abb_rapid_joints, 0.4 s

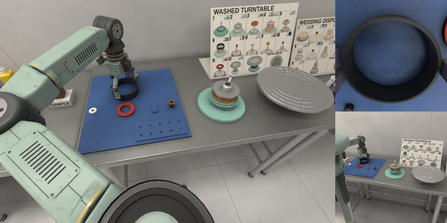R joints -54 99 84 90 81 96 -103, 771 83 32, 0 0 -100, -92 40 0, 120. Torso joints 560. Base. Head -10 50. Camera 232 -13 485, 63 -11 -77, -17 -99 0
MoveAbsJ [-54.1,98.9,84.4,89.7,81.1,95.6,-103.0], vmax, fine, tool0;
g_MoveTo 120.0;
Set_torso [559.6];
Set_base [0.0,0.0,0.0];
Set_head [-9.9,50.1];

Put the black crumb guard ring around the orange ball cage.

MoveAbsJ [-54.1,98.8,84.4,89.8,81.2,95.6,-103.0], vmax, fine, tool0;
g_MoveTo 109.0;
Set_base [-0.1,-0.1,0.0];
Set_head [-9.9,50.0];
